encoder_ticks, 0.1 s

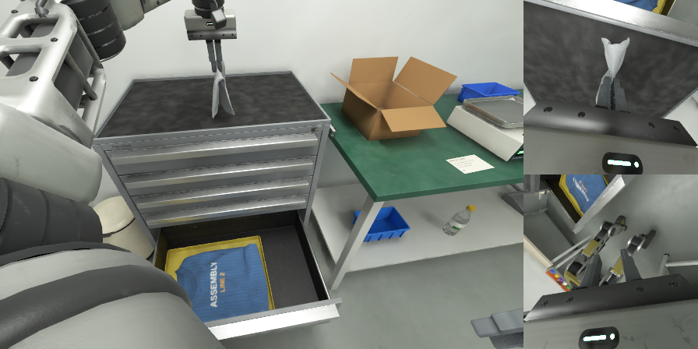R joints 89 48 -107 95 125 -69 7, 391 -147 544, -34 47 -81, 36 -73 -57, 35. L joints 118 54 -112 45 -86 94 36, 516 553 749, 11 13 -99, -75 67 0, 3. Torso joints 425. Base. Head 40 42. Camera 104 54 938, 57 48 -67, 64 -77 0
3058,2599,832,3133,3469,1259,2124,35,3386,2667,777,2563,1075,3118,2463,3,425,0,0,2048,2502,2526

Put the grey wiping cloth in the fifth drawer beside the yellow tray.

3058,2599,832,3133,3469,1259,2124,35,3399,2692,780,2639,1074,3119,2468,6,425,0,0,2048,2502,2526
